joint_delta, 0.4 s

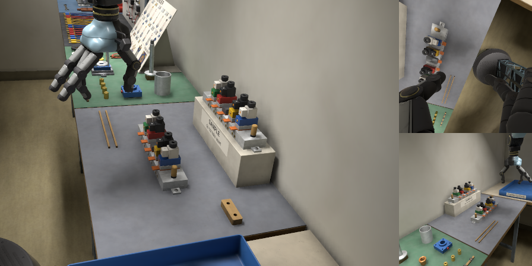R joints -11 24 -66 123 29 50 113, 415 -353 277, 0 0 -100, -100 10 0, 90, tips 0 -58 176, 30 125 157, 0 56 178, -30 124 157. Torso joints 530. Camera -73 -1199 681, 62 63 -47, 74 -66 9

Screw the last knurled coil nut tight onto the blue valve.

done
